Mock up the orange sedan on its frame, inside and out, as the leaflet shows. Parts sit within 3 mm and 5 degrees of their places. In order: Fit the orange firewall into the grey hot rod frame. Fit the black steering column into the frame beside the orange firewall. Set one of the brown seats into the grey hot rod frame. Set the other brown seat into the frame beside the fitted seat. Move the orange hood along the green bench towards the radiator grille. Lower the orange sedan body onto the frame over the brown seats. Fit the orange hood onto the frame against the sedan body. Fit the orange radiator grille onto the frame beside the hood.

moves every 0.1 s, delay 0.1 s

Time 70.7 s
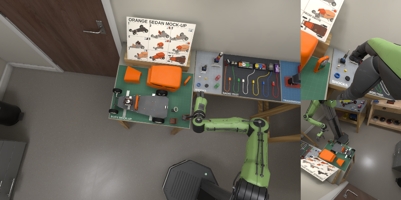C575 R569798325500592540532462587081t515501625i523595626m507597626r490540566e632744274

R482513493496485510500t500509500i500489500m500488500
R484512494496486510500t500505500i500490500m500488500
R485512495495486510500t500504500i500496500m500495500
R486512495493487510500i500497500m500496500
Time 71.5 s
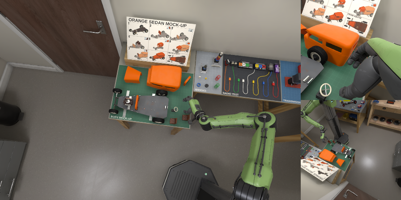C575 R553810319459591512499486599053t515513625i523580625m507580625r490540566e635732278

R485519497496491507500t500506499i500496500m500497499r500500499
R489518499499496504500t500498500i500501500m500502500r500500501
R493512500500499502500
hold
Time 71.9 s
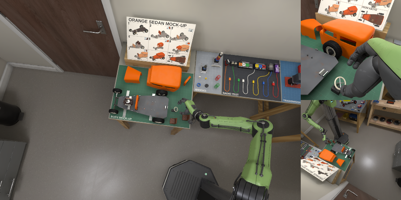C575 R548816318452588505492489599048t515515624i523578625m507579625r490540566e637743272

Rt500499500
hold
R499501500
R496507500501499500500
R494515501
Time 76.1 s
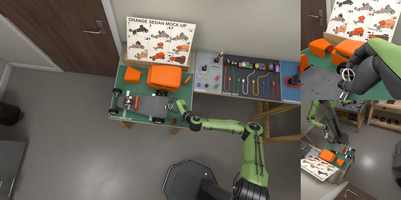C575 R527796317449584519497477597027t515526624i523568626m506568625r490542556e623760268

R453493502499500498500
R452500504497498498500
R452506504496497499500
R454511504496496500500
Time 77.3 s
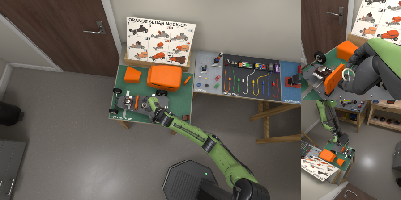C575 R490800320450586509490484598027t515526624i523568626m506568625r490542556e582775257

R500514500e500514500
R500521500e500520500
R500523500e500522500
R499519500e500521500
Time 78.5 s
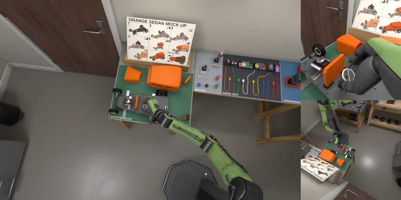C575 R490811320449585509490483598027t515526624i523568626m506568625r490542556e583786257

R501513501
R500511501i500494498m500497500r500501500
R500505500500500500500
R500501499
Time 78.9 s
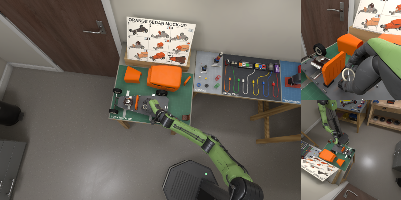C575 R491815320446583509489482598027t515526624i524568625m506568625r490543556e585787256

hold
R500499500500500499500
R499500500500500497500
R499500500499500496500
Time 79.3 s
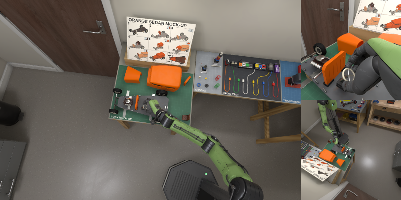C575 R491815320446584509489482598027t515526624i524568625m506568625r490543556e585787256

R499500500499500496500
R499500500499500496500
R499500500500500497500
hold
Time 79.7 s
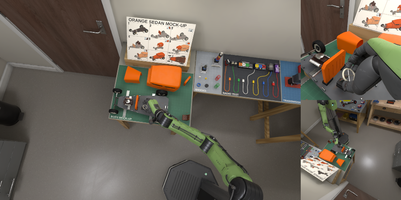C575 R491815320451587508488484598027t515526624i524568625m506568625r490543556e582787256

hold
R500501500
R501502501500500499500
R501503501m500496498
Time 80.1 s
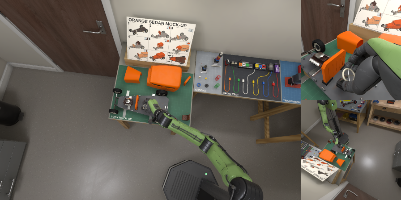C575 R491816320452587508488484598027t515526624i524568625m506568625r490543556e582787256

R500502500
hold
hold
hold
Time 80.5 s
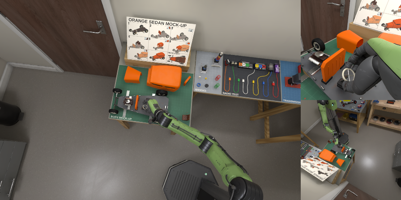C575 R491816320453588508487484598027t515526624i524568625m507568625r490543556e582787256

hold
R500499500500501501500
R500499499500501502500t502509498i498494498
R500500499500500502500
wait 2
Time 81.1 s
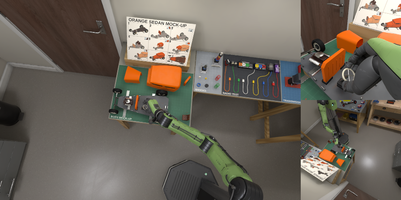C575 R491816320451587508488484598027t516525624i523568625m507568625r490543556e582787256

R499499499
hold
R499500500501499500500
R499501500
R500501500500500500500t500509499
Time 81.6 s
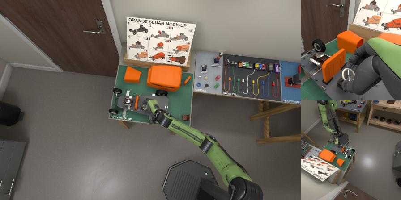C575 R490816320451587508488484598027t516525624i523568625m507568625r490543556e582787256

hold
hold
hold
R500499500
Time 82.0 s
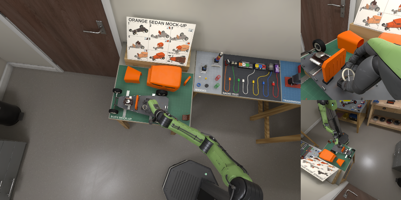C575 R490817320451587508488484598028t515525625i523568625m507567624r490543556e582787256

R500498499
R500498499500500499500
R500500499500500498500
hold
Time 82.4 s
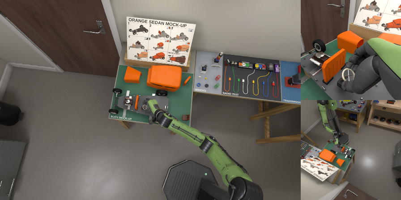C575 R490816320451587508488484598028t515525625i523568625m507567624r490543556e582787256

Rt500510497i500494499m500497500
hold
hold
hold
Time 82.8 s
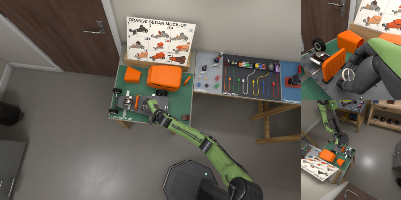C575 R490816320452588508487484598027t515526624i524568625m507568625r490543556e582787256

R500501500501499500500
hold
hold
hold
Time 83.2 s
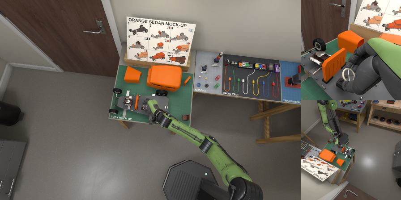C575 R490817320452588508486484598027t515526624i524568625m507568625r490543556e582787256

R500498500500500499500
hold
R499498501499501499500
R500499501499501498500
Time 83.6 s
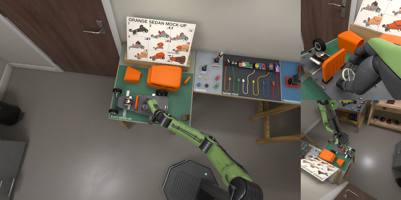C575 R490816320453588508487484598027t515526624i524568625m507568625r490543556e581787256

hold
hold
R500501500
R500502500500500501500
hold
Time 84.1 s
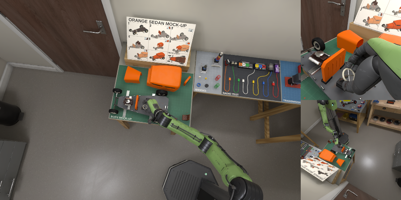C575 R490816320455589508487485598027t515526624i524568625m507568625r490543556e581786256

R501501499
hold
R500500500
hold
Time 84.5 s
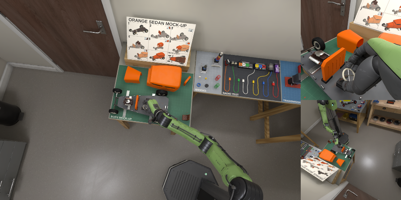C575 R491817320454588508487485598027t515526624i524568625m507568625r490543556e581787256

hold
R500501499500500499500t501509498m500495498
R500502499
R500504500
hold
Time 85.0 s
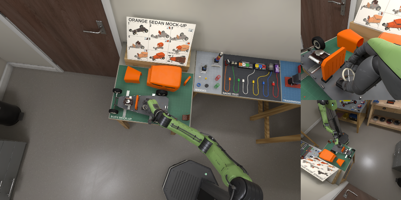C575 R491817320455589507487485598027t515525624i524568625m507568625r490543556e581786256

R500501500500500500500
hold
hold
Rt500504499i499497499m500498499
Rt500501500i500499500m500499500
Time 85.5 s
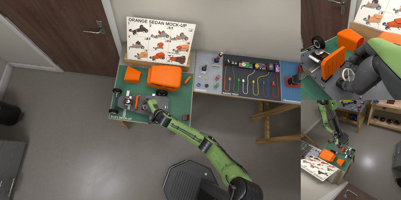C575 R491818320455589507486485598028t515525624i524568625m507568625r490543556e581787256

Rt500499500i500502500m500502500
Rt500498500i500503500m500503500
Rt500497500i500504500m500504500
Rt500495500i500506500m500506500r500499502
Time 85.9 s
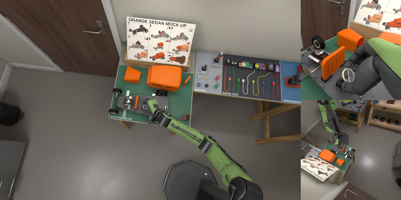C575 R491818320455589507486485598033t515522624i524571625m507571625r490543556e581787256

Rt500495500m500505500r500498506
Rr500497507
Rr500498506
Rr500499504
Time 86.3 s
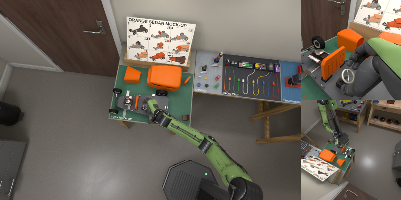C575 R491818320455589507486485598043t515518624i524575625m507575625r490540562e581787256

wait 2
Rr500500501
hold
R501497499
R503492499501501500500
R507485499
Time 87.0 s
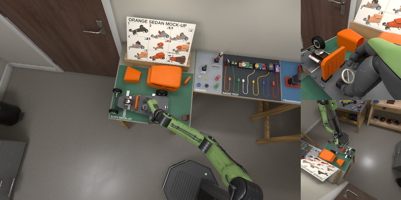C575 R491817320455589508487485598043t515518624i524575625m507576625r490540566e582786256

R510478497502502501500
R514479492502502504500
R519485484501502507500
R517493483500501506500
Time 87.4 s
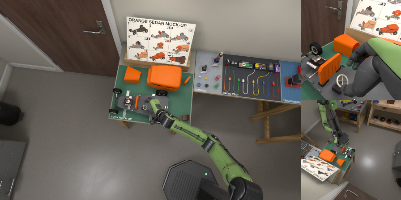C575 R495810319453587511489482598043t515518624i524576625m507576625r490540566e587786258

R509497491500500503500
R501500497
hold
hold
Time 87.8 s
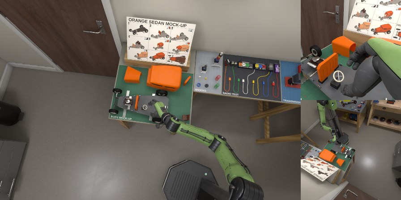C575 R499807314448585511491481598043t515518624i524576625m507576625r490540566e595787258

hold
hold
Rt500497501i499505502m499496498
Rt500488502i497515502m498483488
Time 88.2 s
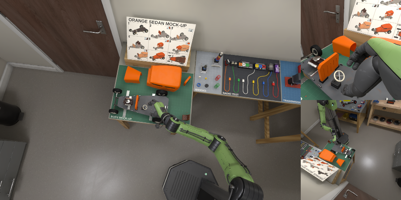C575 R499808314448585511491482598043t515518624i524576625m507576625r490540566e595787258

Rt500478500i495521500m499470469
Rt501476498i493522497m500475459
Rt500482497i494515497m501487468
Rt500491498
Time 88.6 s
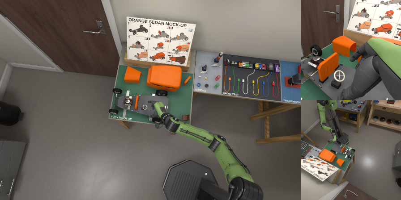C575 R499808314448585511491482598064t515494624i517601625m505544587r490540566e595787258

Rm501499494
Rm500500495
B500500499
B500500492
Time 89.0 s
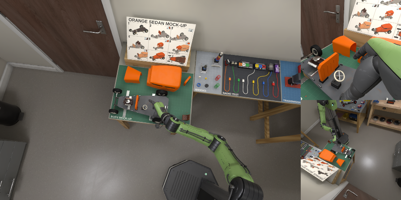C575 R499808314448585511491482598071t515488623i515605624m506543576r490540566e595787258

B500500483
B500500480
B500500487
B496500487
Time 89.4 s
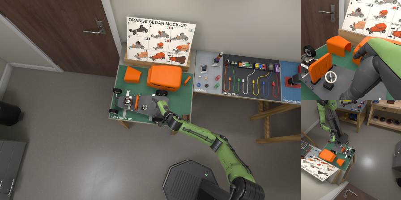C575 R506808318448585514495482598071t515488623i515605624m506543574r490540566e599787257

B491500474
R501499500 B484501455
R505498500 B480501442
B478501439
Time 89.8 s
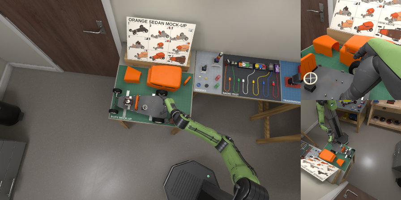C575 R520808323450585517503482598071t515488623i515605624m506543574r490540566e609787255

B480501442
B483501451
B489500467
R498501501 B495500487
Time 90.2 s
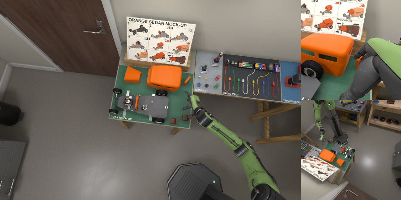C575 R560807329454585526521481596071t515488623i515605624m506543574r490540566e636787246

R497501501
hold
hold
hold
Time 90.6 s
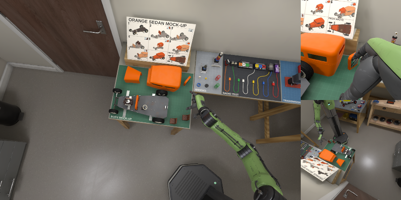C575 R562808329454585527522482596071t515488623i515605624m506543574r490540566e636787246

hold
hold
hold
R507507486500500503500t500509501i500496501
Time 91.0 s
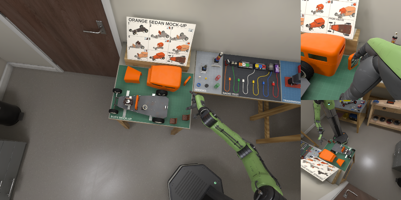C575 R562808329454585527522482596071t515488623i515605624m506543574r490540566e636787246

R515513471500499507500t500516501i500489501
R521517463499498511500t500515501i500488501
R521518462498497513500t500513500i500487500
R519521462496496513500t500507500i500487500
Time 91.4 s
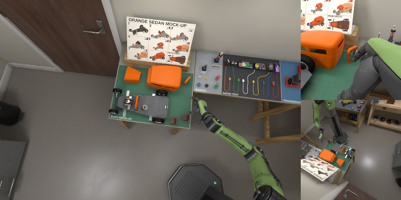C575 R568813318444579525522485596050t515504624i515593625m506543574r490540566e654786238

R516523465494495512500t500507500i500494500
R507525474494496508500t500505500i500494500
R498524483496498505500t500505500i500495500
R495516492498499502500t501515499i501484499m501500497r500501498
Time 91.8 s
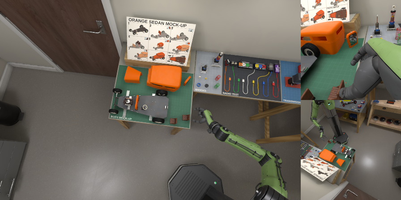C575 R573821306432571516518494598037t515511624i515584625m506543574r490540566e663783233

Rt500503500i500496500m501500500r500501500
Rt500497500i500504500m500500501r500500501
R501500499
hold
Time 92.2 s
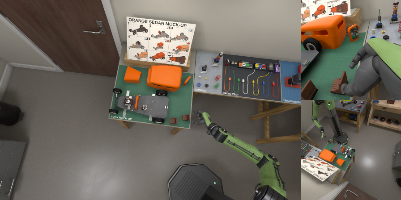C575 R571825304430570514517496599028t515517624i515576625m506543574r490541566e662786231

Rt500498500
R496505501
R489515502
R485521503499500500500
